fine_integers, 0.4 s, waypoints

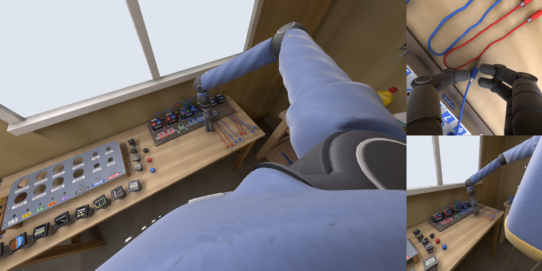R 664 -340 31, -18 -15 -97, -84 54 7, 16, tips 0 -20 159, 15 19 160, -15 19 160. Base. Head -24 57. Camera 124 -35 866, 50 -22 -84, -40 -92 0
66414,-33951,3140,13975,-25450,653,1617,0,-2012,15894,1517,1859,16031,-1517,1851,15979,0,0,0,-4109,9875

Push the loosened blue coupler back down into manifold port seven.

72196,-33198,11140,18462,-25910,2234,1636,0,-2064,15892,1517,1890,16047,-1517,1920,16064,-7,8,3,-4091,9870
